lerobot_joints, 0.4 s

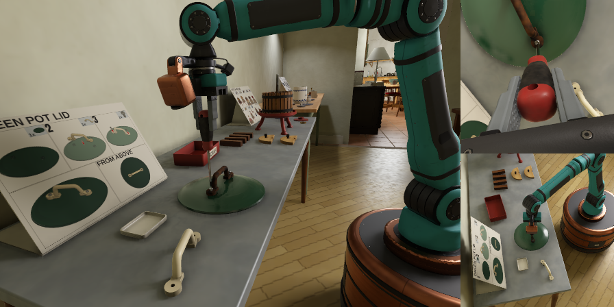R joints 6 15 82 0 83 -46, 807 -80 214, 0 0 -100, -64 77 0, 31. Camera 924 527 319, -27 -92 -28, -96 29 -5
{"j1.pos": 6.2, "j2.pos": 15.3, "j3.pos": 81.9, "j4.pos": 0.2, "j5.pos": 82.9, "j6.pos": -45.7, "grip.pos": 28}

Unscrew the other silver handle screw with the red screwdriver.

{"j1.pos": 6.0, "j2.pos": 15.1, "j3.pos": 82.1, "j4.pos": -0.2, "j5.pos": 82.7, "j6.pos": 8.5, "grip.pos": 20}
